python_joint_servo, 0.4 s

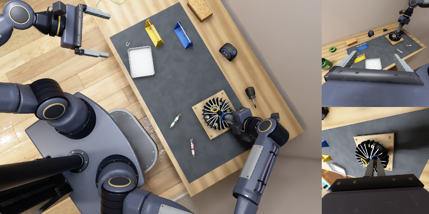R joints 40 52 55 77 -38 75 -154, 536 -233 91, -7 40 -92, -19 -91 -38, 9. L joints 0 -33 -9 129 26 45 108, 336 215 319, 68 -49 -54, -63 -77 -9, 110. Torso joints 490. Base. Camera 274 -144 990, 9 12 -99, 79 -61 0
right.servo_j([0.694, 0.905, 0.952, 1.342, -0.661, 1.308, -2.681])
right.gripper.move(0.009)
left.servo_j([0.006, -0.578, -0.165, 2.245, 0.449, 0.794, 1.880])
left.gripper.move(0.110)
torso.move(0.490)
base.move(0.000, 0.000, 0.000)

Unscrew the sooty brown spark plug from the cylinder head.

right.servo_j([0.707, 0.929, 0.992, 1.333, -0.691, 1.335, -2.892])
right.gripper.move(0.024)
left.servo_j([0.006, -0.578, -0.165, 2.245, 0.450, 0.792, 1.880])
